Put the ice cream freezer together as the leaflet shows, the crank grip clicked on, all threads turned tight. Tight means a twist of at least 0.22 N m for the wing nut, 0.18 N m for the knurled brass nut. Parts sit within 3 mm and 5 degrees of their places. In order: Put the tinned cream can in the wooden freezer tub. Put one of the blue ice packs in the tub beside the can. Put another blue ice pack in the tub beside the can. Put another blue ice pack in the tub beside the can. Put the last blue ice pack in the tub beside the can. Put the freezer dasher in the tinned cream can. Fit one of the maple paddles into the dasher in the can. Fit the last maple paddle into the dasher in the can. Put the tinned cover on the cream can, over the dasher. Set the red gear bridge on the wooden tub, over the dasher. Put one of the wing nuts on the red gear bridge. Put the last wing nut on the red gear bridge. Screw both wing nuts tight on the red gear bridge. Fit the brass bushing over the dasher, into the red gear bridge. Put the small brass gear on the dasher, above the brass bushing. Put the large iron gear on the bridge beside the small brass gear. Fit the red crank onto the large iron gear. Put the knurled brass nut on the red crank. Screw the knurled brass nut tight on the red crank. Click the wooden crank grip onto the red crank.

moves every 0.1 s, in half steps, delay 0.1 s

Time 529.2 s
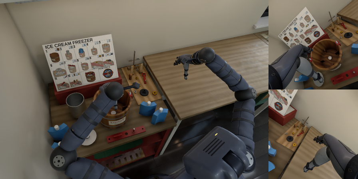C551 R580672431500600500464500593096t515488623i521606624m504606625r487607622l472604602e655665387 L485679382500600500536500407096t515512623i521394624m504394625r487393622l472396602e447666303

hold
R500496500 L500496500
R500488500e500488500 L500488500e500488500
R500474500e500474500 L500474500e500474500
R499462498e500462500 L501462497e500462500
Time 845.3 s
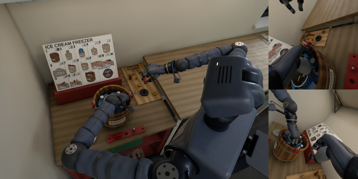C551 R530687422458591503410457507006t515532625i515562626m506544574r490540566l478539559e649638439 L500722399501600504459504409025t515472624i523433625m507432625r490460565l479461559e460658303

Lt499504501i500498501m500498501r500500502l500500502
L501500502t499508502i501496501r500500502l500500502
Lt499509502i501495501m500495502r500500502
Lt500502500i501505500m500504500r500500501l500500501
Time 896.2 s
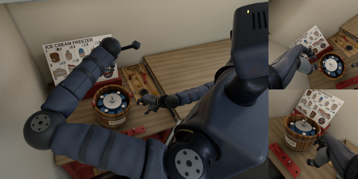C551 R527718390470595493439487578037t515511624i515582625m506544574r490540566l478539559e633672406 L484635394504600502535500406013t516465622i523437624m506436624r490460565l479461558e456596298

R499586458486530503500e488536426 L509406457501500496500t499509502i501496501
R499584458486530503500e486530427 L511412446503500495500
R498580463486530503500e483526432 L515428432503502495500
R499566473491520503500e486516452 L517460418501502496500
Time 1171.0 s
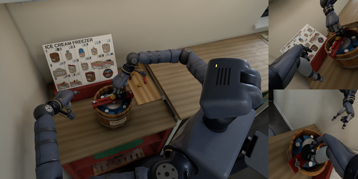C551 R495705411500600500432500427024t515526625i524566626m506565626r490540566l479539559e586657445 L436688380508594533477534409068t515510623i515397624m506457575r490459566l478460559e455652270

Rt501517495i499491497m500494497
Rm499493497r500500497l501500497
Rr500500497l501500498
Rl500500498
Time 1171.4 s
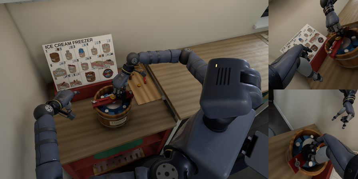C551 R495705411500600500432500427021t515529624i524565625m506565626r490540562l479539556e586657445 L436688380508594533477534409068t515510623i515397624m506457575r490459566l478460559e455652270

Rm500493497r500500497l500500498
hold
Rr500501497l500501498
hold
Rr500501498l500501498
hold
Rr500501498l500501498
hold
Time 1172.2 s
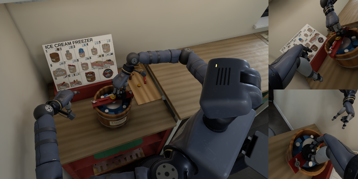C551 R495705411500600500432500427021t515529624i524565625m506565625r490542556l478541551e586657445 L436688380508594533477534409068t515510623i515397624m506457575r490459566l478460559e455652270

hold
Rr499502499
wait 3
R502500499500502500500
R502500499500516500500e510488505
R500500500500530500500
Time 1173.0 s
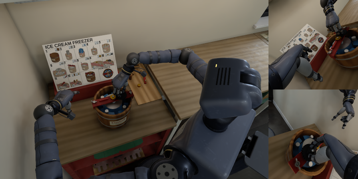C551 R495705411500600500430500428021t515529624i524565625m506565625r490543556l478542551e587657445 L436688380508594533477534409068t515510623i515397624m506457575r490459566l478460559e455652270

R500498500500536500500
R502498499500538500500
R502498499500538500500
R500498500500536500500
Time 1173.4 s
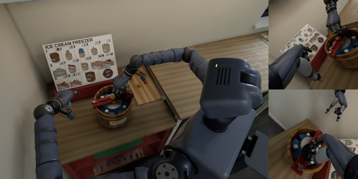C551 R495705411500600500414500450021t515529624i524564625m506565625r490543556l478542551e590655446 L436688380508594533477534409068t515510623i515397624m506457575r490459566l478460559e455652270

R500498500500522500500
hold
Rt503515496
hold
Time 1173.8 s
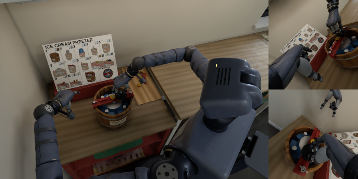C551 R495705411500600500408500461021t515529624i524564625m506565625r490543556l478542551e592654447 L436688380508594533477534409068t515510623i515397624m506457575r490459566l478460559e455652270

hold
hold
hold
hold
hold
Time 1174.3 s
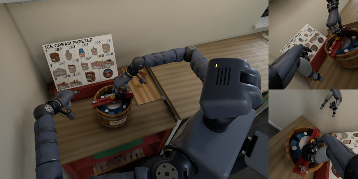C551 R495705411500600500408500461021t516528625i524565625m506565625r490543556l478542551e592654447 L436688380508594533477534409068t515510623i515397624m506457575r490459566l478460559e455652270

hold
Rt501510498i499494499m500496499
Rt500502500i500499500m500499500
Rt500499500i500501500m500501500
Rt500498500i500502500m500502500
Rt500497500i500503500m500504500
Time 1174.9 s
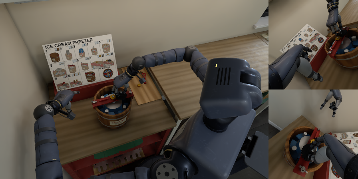C551 R495705411500600500408500461025t516526625i524566626m506566626r490543556l478542551e592654447 L436688380508594533477534409068t515510623i515397624m506457575r490459566l478460559e455652270

Rt500495500i500505500m500505500r500499501l500500501
Rr500498504l500499504
Rr500499503l500499503
Rt500500499r500498506l501498505
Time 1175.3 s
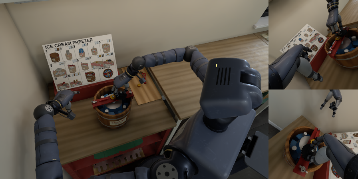C551 R495705411500600500408500461034t515522625i524571626m507571626r490542558l478541553e592654447 L436688380508594533477534409068t515510623i515397624m506457575r490459566l478460559e455652270

Rr500499504l501500503
Rr500500504l500500503
Rr500500502l500500502
Rr500500502
Rr500500502l501500501
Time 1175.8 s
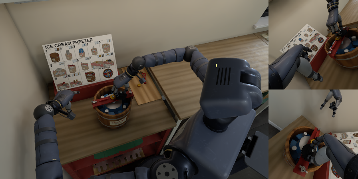C551 R495705411500600500408500461034t516523624i524571626m507571626r490541564l478540558e592654447 L436688380508594533477534409068t515510623i515397624m506457575r490459566l478460559e455652270

R500494500r500500502l501500501
R500474500
R501454497
R501446497l500499501
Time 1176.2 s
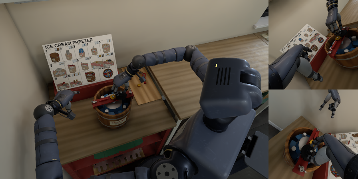C551 R495701411500600500408500461034t516523624i524571626m507571626r490541566l479540559e592653447 L436688380508594533477534409068t515510623i515397624m506457575r490459566l478460559e455652270

R500454500
R500476500
R500494500
hold
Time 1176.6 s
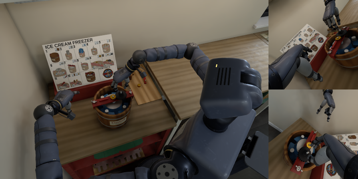C551 R495694411500600500408500461034t516523624i524571626m507571626r490541566l478539560e591650447 L436688380508594533477534409068t515510623i515397624m506457575r490459566l478460559e455652270

hold
hold
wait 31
R503498520500502500500t499504501i499496500m500496500
R503500546500504500500t500503500i499496499m500497499e518494504
